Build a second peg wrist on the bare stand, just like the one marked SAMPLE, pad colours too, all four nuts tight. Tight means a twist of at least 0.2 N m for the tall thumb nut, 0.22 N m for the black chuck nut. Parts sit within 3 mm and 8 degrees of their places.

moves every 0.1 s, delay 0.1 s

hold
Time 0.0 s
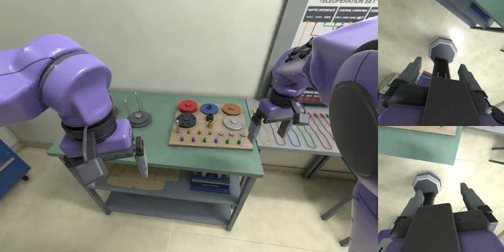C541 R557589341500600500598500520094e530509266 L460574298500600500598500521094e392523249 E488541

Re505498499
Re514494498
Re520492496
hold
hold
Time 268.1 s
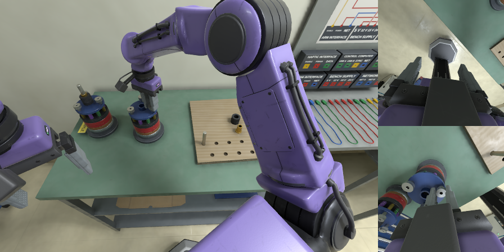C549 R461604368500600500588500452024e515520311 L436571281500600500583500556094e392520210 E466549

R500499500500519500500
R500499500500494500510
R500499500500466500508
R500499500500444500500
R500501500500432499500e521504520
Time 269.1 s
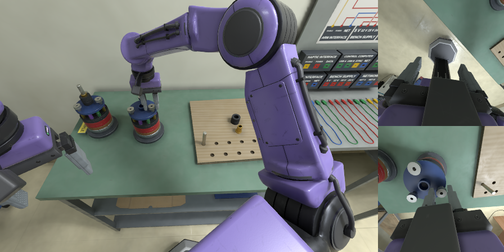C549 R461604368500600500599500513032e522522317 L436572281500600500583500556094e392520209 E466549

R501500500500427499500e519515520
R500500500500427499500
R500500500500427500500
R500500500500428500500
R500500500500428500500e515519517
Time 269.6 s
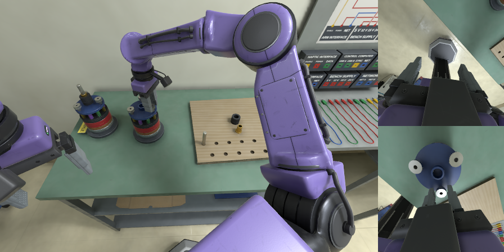C549 R461604368501600500522500598032e530528325 L436571281500600500583500556094e392520209 E466549

R500500500500428500500
R500500500500427500500
R501500500500427500500
R501500500500427500500e510519512
R500500500500428500500
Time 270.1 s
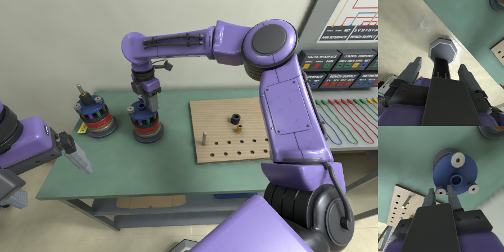C549 R461604368500600500422500563032e536536332 L436571281500600500583500556094e392520209 E466549

R500501500500428500500
R500501500500428500500e505521510
R500500500500427500500
R500500500500427500500
R500500500500427500500e503519508
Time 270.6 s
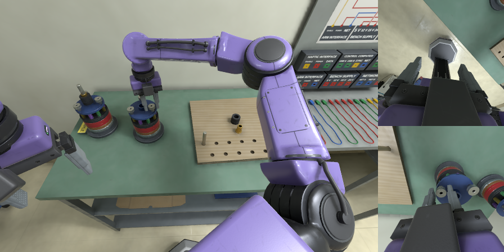C549 R461604368500600500409500459032e539544337 L436571281500600500583500556094e392520209 E466549

R500500500500429500500
R500500500500440500500
R500500500500454500500
R500501499500473500500
R500500499
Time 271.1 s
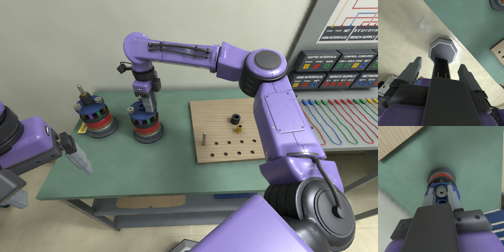C549 R461604368500600500478500402032e540551339 L436572281500600500583500556094e392520210 E466549

R500500499500497500500
hold
hold
R500500500500512500481e500500500
R500500500500527500500
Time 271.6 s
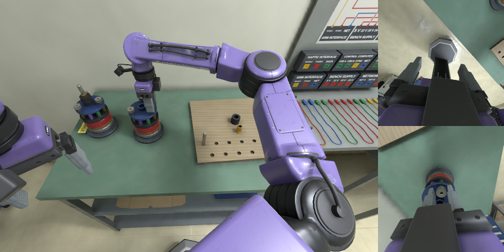C549 R461604368500600500495500400032e540552339 L436572281500600500583500556094e392520210 E466549

R500500500500546500500
R500500500500560500500
R500500500500568500500e498484494
R500500500500571500500
R500500500500572500500
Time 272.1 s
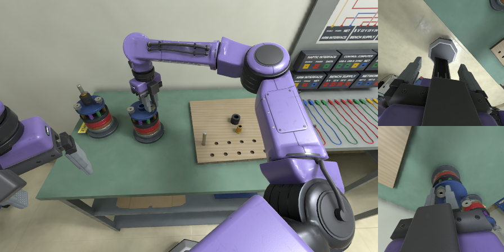C549 R461604368500600500426500433024e539547338 L436572281500600500583500556094e392520210 E466549

R500500500500572500500e495481492
R500500500500572500500
R500500500500572500500
R500500500500572500500e492481489
R500499500500572500500
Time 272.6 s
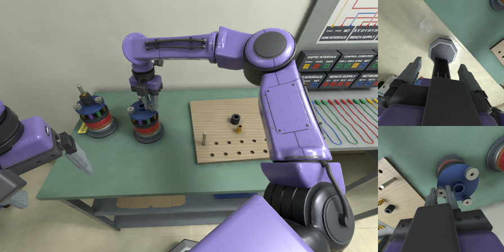C549 R461604368500600500407500536024e537539334 L436572281500600500583500556094e392520210 E466549

R500499500500572500500
R500499500500572500500e489482487
R500499500500572499500
R499499500500571499500
R499499500500571499500e485483483
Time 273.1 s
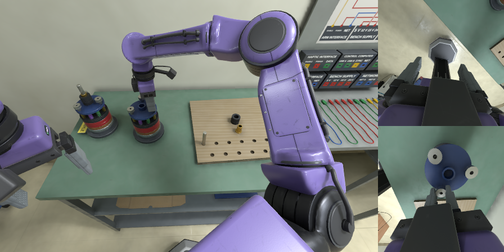C549 R461604368500600500478500598024e533531329 L436571281500600500583500556094e392520210 E466549

R499499500501571500500
R499499500501572500500
R499499500501572500500e483486482
R499499500500572500500
R499499500500572500500
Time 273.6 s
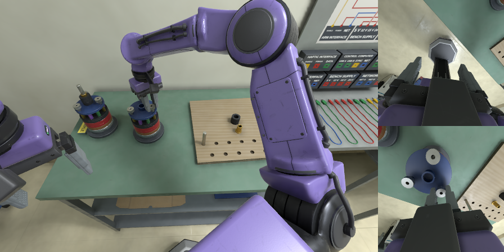C549 R461604368500600500583500555024e525524321 L436572281500600500583500556094e392520210 E466549

R499499500500572500500
R499499500501572500500
R499499500501571500500
R499499500501569500500e481496482
R499499500501559500500
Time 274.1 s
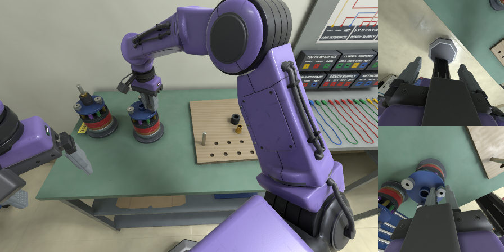C549 R461604368500600500587500451024e516520312 L436572281500600500583500556094e392520210 E466549

R499499500500545500500
R499499500500520500500
R499499500500495500510
R499499500500465500508
R500500500500443500500
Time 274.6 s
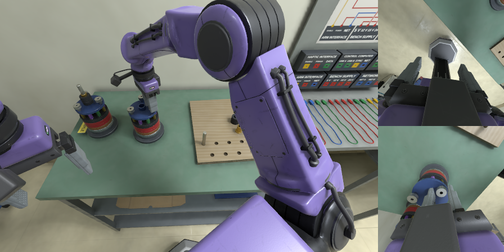C549 R461604368500600500557500418034e512519308 L436571281500600500583500556094e392520210 E466549

R501501500500431500500
R501501500500428500500e522505520
R501500500500427500500
R500500500500427500500
R500500500500427499500
